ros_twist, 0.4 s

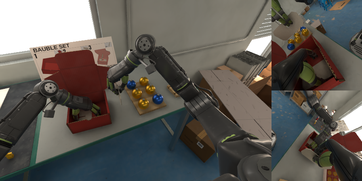R 501 -127 167, 12 3 -99, 9 100 4, 0, tips 16 41 124, 24 54 125, 7 54 125, -10 43 56, -22 42 51. L 533 34 18, 1 1 -100, 14 99 2, 83, tips 15 2 124, 24 -95 126, 7 -96 125, -10 -40 66, -21 -39 59. Base. Camera 100 -34 533, 68 -29 -67, -40 -92 0

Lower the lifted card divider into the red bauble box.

right_twist: {linear: {x: 0.000, y: 0.000, z: 0.000}, angular: {x: 0.00, y: 0.00, z: 0.00}}
right_gripper: {position: 0.000}
right_thumb: {thumb_x: 0.000, thumb_y: 0.000, thumb_z: 0.000}
right_index: {index_x: 0.000, index_y: 0.000, index_z: 0.000}
right_middle: {middle_x: 0.000, middle_y: 0.000, middle_z: 0.000}
right_ring: {ring_x: 0.000, ring_y: 0.000, ring_z: 0.000}
right_little: {little_x: 0.000, little_y: 0.000, little_z: 0.000}
left_twist: {linear: {x: 0.000, y: 0.000, z: 0.000}, angular: {x: 0.00, y: 0.00, z: 0.00}}
left_gripper: {position: 0.069}
left_thumb: {thumb_x: -0.002, thumb_y: -0.021, thumb_z: 0.000}
left_index: {index_x: 0.000, index_y: 0.018, index_z: 0.000}
left_middle: {middle_x: 0.000, middle_y: 0.020, middle_z: 0.000}
left_ring: {ring_x: 0.000, ring_y: 0.000, ring_z: 0.000}
left_little: {little_x: 0.000, little_y: 0.000, little_z: 0.000}
cmd_vel: {linear: {x: 0.000, y: 0.000}, angular: {z: 0.000}}
